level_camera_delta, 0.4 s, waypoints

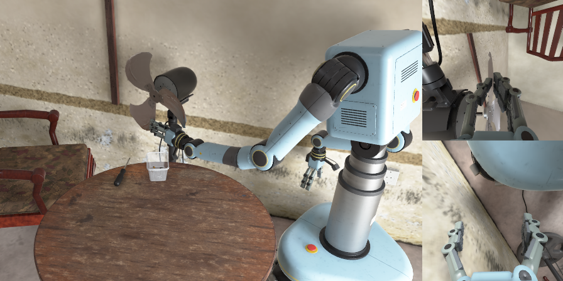R 522 1158 1611, 0 100 0, -66 0 -75, 104. L -189 860 1555, -77 -8 64, -63 -13 -77, 2. Camera 1463, 3 51 86, 100 -5 0

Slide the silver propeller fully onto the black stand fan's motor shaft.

R500500500500500500500 L505499500502494502498
